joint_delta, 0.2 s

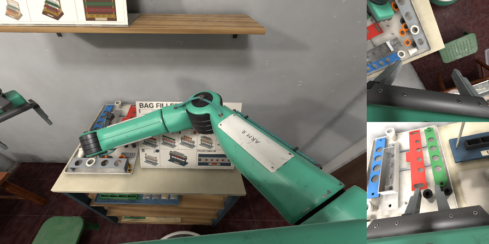R joints 83 -20 -108 72 -136 84 108, 588 248 88, 70 -7 -71, -10 -100 0, 30. L joints 115 80 -104 114 -82 98 -96, 470 461 273, -1 0 -100, -78 63 0, 110. Torso joints 656. Base. Camera 135 -3 629, 69 -6 -72, -8 -100 0

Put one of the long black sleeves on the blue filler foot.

R500499500499501500499470 B500500500
